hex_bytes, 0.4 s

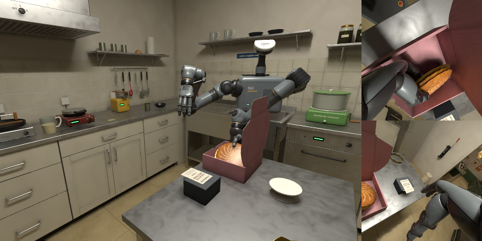R 37 207 951, 0 100 0, -18 0 -98, 96, tips 17 -13 122, 29 106 123, 6 107 125, -18 107 121. L 283 415 939, -46 23 -86, -12 -97 -19, 21, tips 17 -26 123, 25 -64 125, 6 -63 125, -14 -60 121. Base. Camera 512, 0 26 97, 100 1 0

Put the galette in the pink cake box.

80080080080080080000080080080080080080080080080080080080080576C85B8E48037FBC727F886C81580D7998188007D680980C7EB802800800800
